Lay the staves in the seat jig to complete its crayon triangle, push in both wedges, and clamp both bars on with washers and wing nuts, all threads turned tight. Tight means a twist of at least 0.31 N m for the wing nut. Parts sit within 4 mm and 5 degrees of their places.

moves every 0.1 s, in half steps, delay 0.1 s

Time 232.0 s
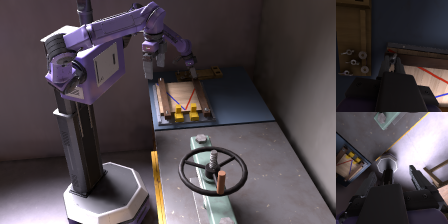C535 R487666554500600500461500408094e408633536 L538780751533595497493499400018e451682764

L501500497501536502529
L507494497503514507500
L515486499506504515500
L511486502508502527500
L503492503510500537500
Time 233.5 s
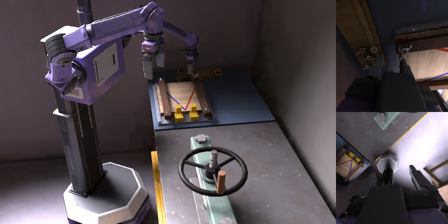C535 R486666554500600500461500408094e408633536 L533777761499600500477500403047e458684762

L593502493
L588502461
L551500438
L509500428
L459498443
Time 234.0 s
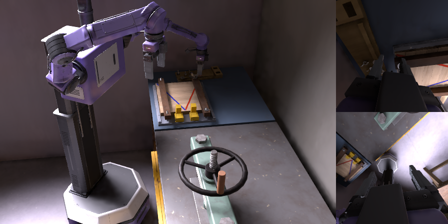C535 R487666554500600500461500408094e408633536 L547778757499600501477500403047e470690757

L421498466
L406500506
L410500538
L444500562
L490500570
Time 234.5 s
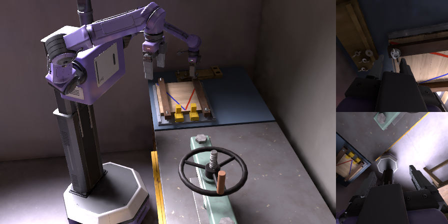C535 R487666554500600500461500408094e408633536 L532777757500600501477501403047e458685762

L542502555
L578502532
L583502499
L571500473
L544500469
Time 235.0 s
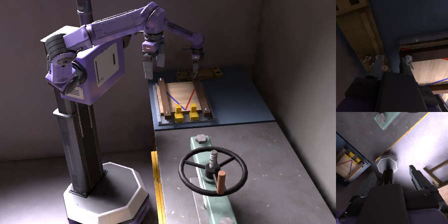C535 R487666554500600500461500408094e408633536 L544778762499600500477500403047e467689759

L521500477
L507498491
hold
hold
hold
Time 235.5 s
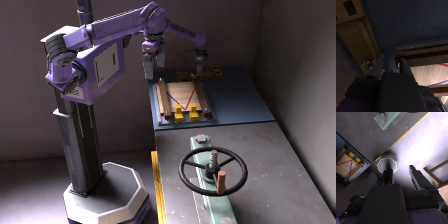C535 R487666554500600500461500408094e408633536 L546778760499600500477500403047e469690758

L499496498
L500490500500498500500
L497480503500490500500
L491474510500478500500
L480474520500454500500
L470478533500432500500
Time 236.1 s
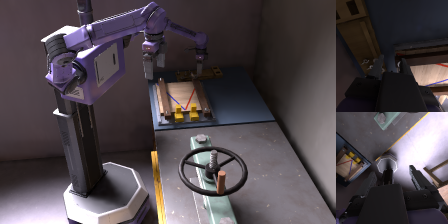C535 R487666554500600500461500408094e408633536 L546775760499600500482500402047e468690758

L463486544500408500500
Re498500501 L457494550500394500484e464478513
L454500554499386498500e466476513
L452502554499382498500
L452502554500382500500
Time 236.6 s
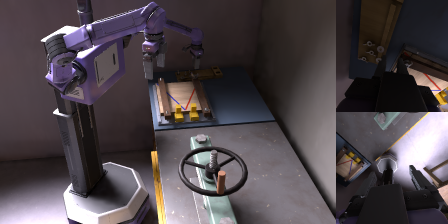C535 R487666554500600500461500408094e408633536 L539773768499600500541500409031e462686761

L452504554500382500500
L452508554500384500500
L456512553502388499500
L461520545502402499500
L468528535502420499500
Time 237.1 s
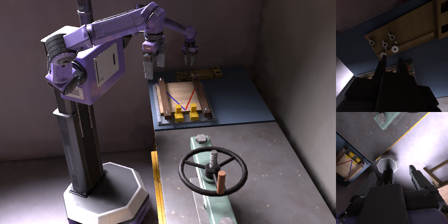C535 R487666554500600500461500408094e408633536 L529774779500600500594500467031e456682763

L479530525500446500500
L487528516500468500500
L494520507
L498512501
L499506498
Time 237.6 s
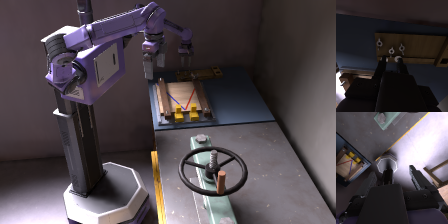C535 R487666554500600500461500408094e408633536 L525780784500600500600500506031e456682763

hold
hold
L500500500
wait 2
L500510500
L500524500
L500546500500498500500
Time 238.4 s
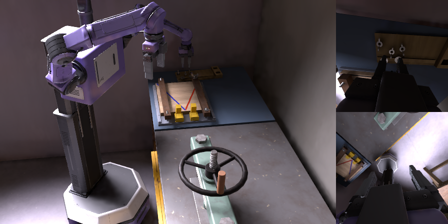C535 R487666554500600500461500408094e408633536 L525781784500600500600500505031e456683763

L498562501
L498566501498496501500
L497560499
L499544498
L500528500
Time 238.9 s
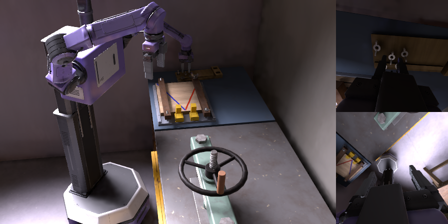C535 R487666554500600500461500408094e408633536 L525792784500600499600500507031e462688761

L498514501
L500506500
hold
hold
hold
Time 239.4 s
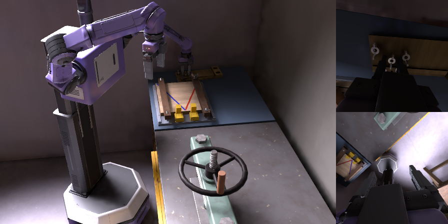C535 R487666554500600500461500408094e408633536 L525795784500600500600500507031e463689761

L500500500500500500469
hold
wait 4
L498496501
L498492501
L500482500
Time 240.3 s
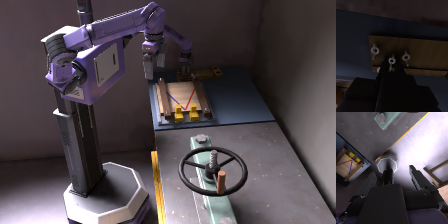C535 R487666554500600500461500408094e408633536 L525795784500600500600500507019e463688761

L499472498
L501460497
L501448497
L504434492
L511422485
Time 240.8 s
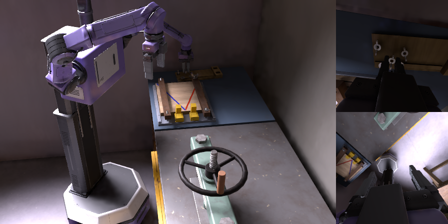C535 R487666554500600500461500408094e408633536 L525788784500600500600500507019e460686762

L523414466500500500500
L538412443e487474500
L556418415e507486497
L570430390
L577442370500498500500
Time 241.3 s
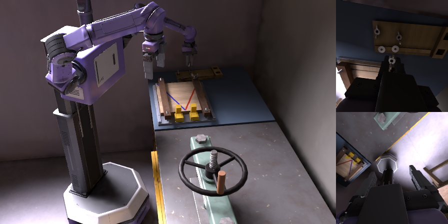C535 R487666554500600500461500408094e408633536 L533770772500600500600500507019e457681762

L579452357
L574458350
L568460346
L560464343500498500500
L552466337
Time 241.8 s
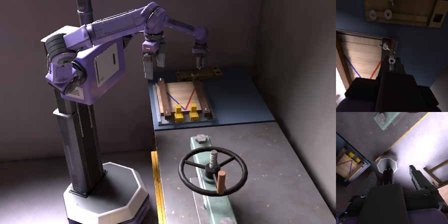C535 R487666554500600500461500408094e408633536 L548762742500600500600500509019e468687759

L542470334
L535472331
L524474331500498500500
L515478334e564530448
L504482362e551524455
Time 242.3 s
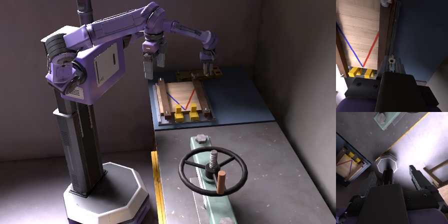C535 R487666554500600500461500408094e408633536 L554757712500600500600500510019e479693752

L499488396e536522465
L496492422e530502472
L494494432e528474477
L494494434e531448475
Re500500500 L494494432e531426469
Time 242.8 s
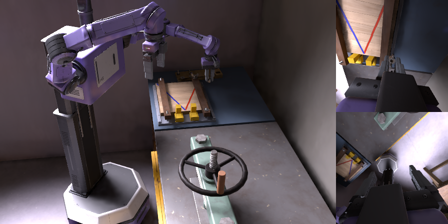C535 R487666555500600500461500408094e408633536 L554754691500600500600500510019e489693743

L490496427e532410460
L488498423500498500500e534402449
L486498422e531404441
L484508416e534412425
L479524405502498499500e536422409
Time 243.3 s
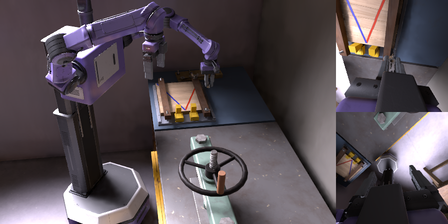C535 R487666554500600500461500408094e408633536 L552754676500600500599500510019e495678735

L479542410e536444407
L483554427e531474422
L489554453e522494445
L493546477e514502465
L497532493e507498478
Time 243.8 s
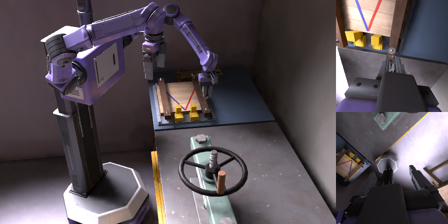C535 R487666554500600500461500408094e408633536 L549763661500600501599500511019e502668719

L499518498e503494486
L499508498e500490489
hold
hold
hold
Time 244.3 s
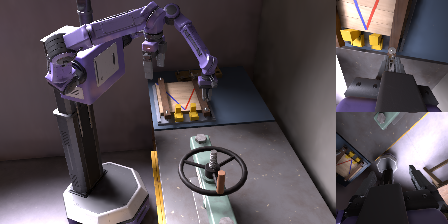C535 R487666554500600500461500408094e408633536 L549766660500600501599500511019e503667715

L501502502
L501508502
L501516502498498501500e502500493
L500530500e504498483
L500540500497500499500e508500476
L501544502e510500469
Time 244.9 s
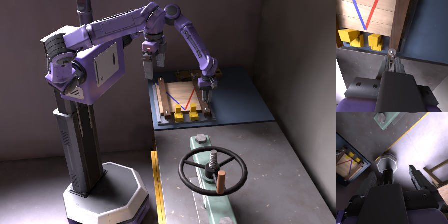C535 R487666554500600500461500408094e408633536 L549770661500600500599500512019e504668713

L501542502e509498467
L501534502e506496470
L500528500e505500474
L500522500e505500479
L500518500e504500482
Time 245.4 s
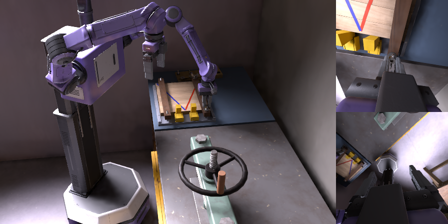C535 R487666554500600500461500408094e408633536 L549777661500600499599500511019e505667707

L500514500e504498482
L500510500e502496482
hold
hold
hold
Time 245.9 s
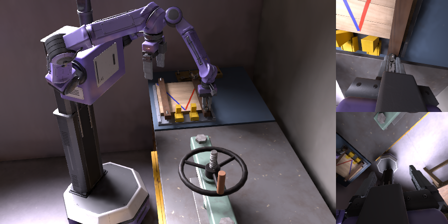C535 R487666554500600500461500408094e408633536 L549779661500600499599500511019e505667704

hold
L501504502500524500500
L501504502500552500500
L501504502500588500500e501522525
L501504502500612500500
L501504502500626500500e502534533
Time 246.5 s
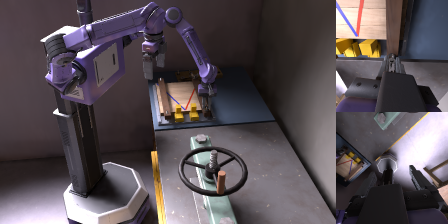C535 R487666554500600500461500408094e408633536 L549779661500600499598500482019e505669707

L501504502500632500500
L501504502500634500500e499532532
L500504500500634500500
L500504500500620500500
L500504500500600500500e500526517
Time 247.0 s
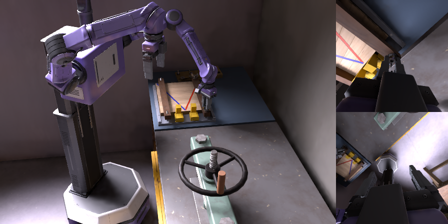C535 R487666554500600500461500408094e408633536 L549779661499600500554500416019e505674712

L500504500500566500500
L500502500500536500528
L501500497
L502494495499504498500
L506488493
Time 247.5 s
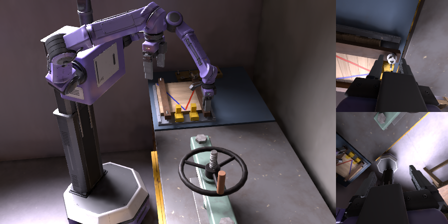C535 R487666554500600500461500408094e408633536 L549779660499600500512500401047e505677714

L515486490
L541490484
L563496474
L553502454
L522502438
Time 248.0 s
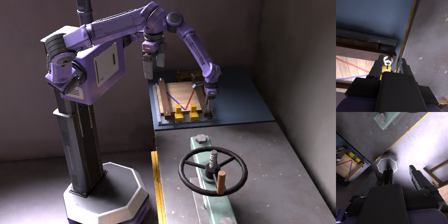C535 R487666554500600500461500408094e408633536 L556777658500600500512500401047e507678708

L472500436e507500463
L433498446e500484489
L408500477e493472520
L405500510e487464539
L431500545e484474555
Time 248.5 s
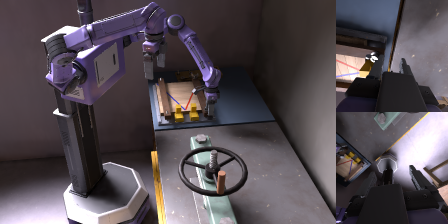C535 R487666554500600500461500408094e408633536 L548778648500600500511500401047e507675706

L471500564e484488559
L523502566e491510544
L565502554
L590502524
L596500494
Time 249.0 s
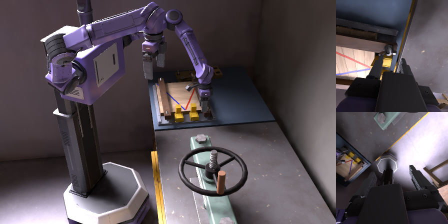C535 R487666554500600500461500408094e408633536 L546778657500600499511499401047e505675713

L569502457502500499500
L527500434e515520439
L474500431e507500461
L434498444
L407500475
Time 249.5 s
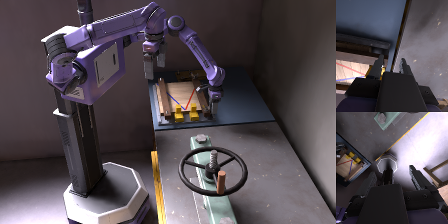C535 R487666554500600500461500408094e408633536 L556778650500600501512501401047e508678703

L405500510
L431500545
L472500566e483490564
L523502568
L565502554
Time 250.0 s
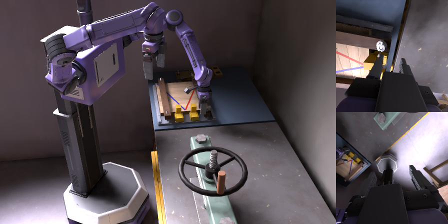C535 R487666554500600500461500408094e408633536 L543778654501600500511500401047e505673712

L590502524
L595500492
L569500455
L527500434e514520441
L475500433
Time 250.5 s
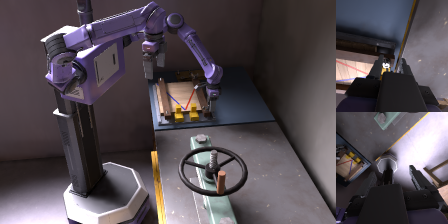C535 R487666554500600500461500408094e408633536 L557778656499600500512500401047e508679705

L433500446
L408500477
L404500506e487464539
L432500530
L470500539
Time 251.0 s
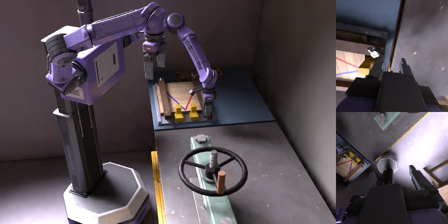C535 R487666554500600500461500408094e408633536 L546778648501600501511500401047e507674704

L495500532
hold
hold
hold
hold
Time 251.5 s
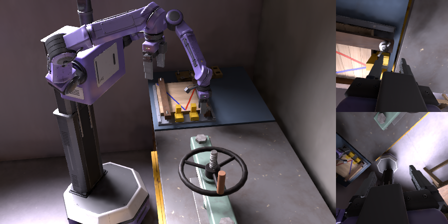C535 R487666554500600500461500408094e408633536 L542778653500600500512500401047e506673710

hold
L501496502
L501492502
L499478509500494500500
L499462520500484500500
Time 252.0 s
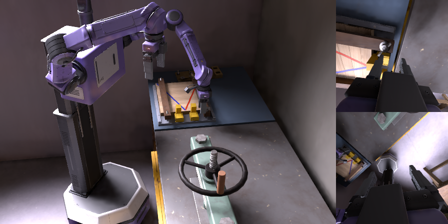C535 R487666554500600500461500408094e408633536 L543778654500600500512500401047e506672711

L498446541500464500500
L497432565500442500500e466458564
L496424591500418500500e452452582
L495422613500400500497e440456595
L493426624500390500500e432460596
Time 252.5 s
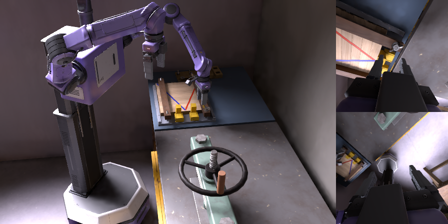C535 R487666554500600500461500408094e408633536 L542766665501600500544499410045e498664723

L494432631501384502500e426468594
L492442631501382502500e425476586
L494452632501380502500e424484578
L494466632501380502500e428484565
L492478633501382502500e438462534
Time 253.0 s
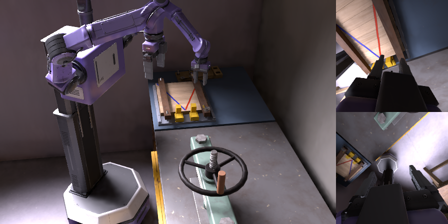C535 R487666554500600500461500408094e408633536 L541753691501600499595499470044e483659741

L492492633501382504500e453430494
L493502635503382501500e471408457
L496512636503380501500e490410433
L496520636503380501500e510430424
L498532637502380499500e528456426
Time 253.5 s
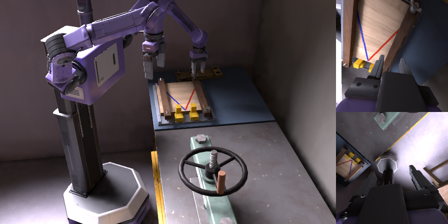C535 R487666554500600500461500408094e408633536 L539753717499600499587501549044e477645735

L498544636502382499500e545484432
L498556631504388499500e557510442
L498564620504396499500e563532453
L499564601502412499500e561546464
L499560577502432499500e552550474
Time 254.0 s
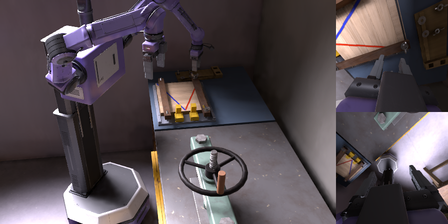C535 R487666554500600500461500408094e408633536 L539763743499600499526501596044e488647724

L497550550502456499500e539542483
L497536527502476499500e526530490
L498522511e515518494
L499512503e507510497
Le504506499
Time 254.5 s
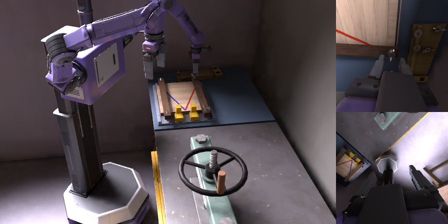C535 R487666554500600500461500408094e408633536 L539772752500600500500500600044e493653722

hold
hold
L502512493500510500503
L504522488497518499500
L506530487497518499500
